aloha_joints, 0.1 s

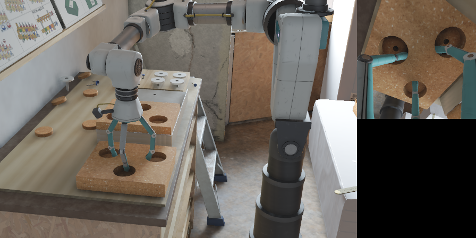R joints 88 16 -99 94 -95 80 -11, 444 71 42, 0 0 -100, -1 -100 0, 68, tips 0 -27 197, 42 20 199, -43 20 199. Torso joints 386. Base. Camera 167 1117 690, 12 -90 -43, -99 -14 1
[1.530, 0.279, -1.726, 1.643, -1.651, 1.405, -0.188, 0.39, 0.000, -0.027, 0.197, 0.042, 0.020, 0.199, -0.043, 0.020, 0.199, 0.386, 0.000, 0.000, 0.000]

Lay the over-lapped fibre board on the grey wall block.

[1.568, 0.288, -1.695, 1.663, -1.613, 1.440, -0.185, 0.30, 0.000, -0.008, 0.191, -0.008, 0.004, 0.185, 0.007, 0.004, 0.185, 0.386, 0.000, 0.000, 0.000]
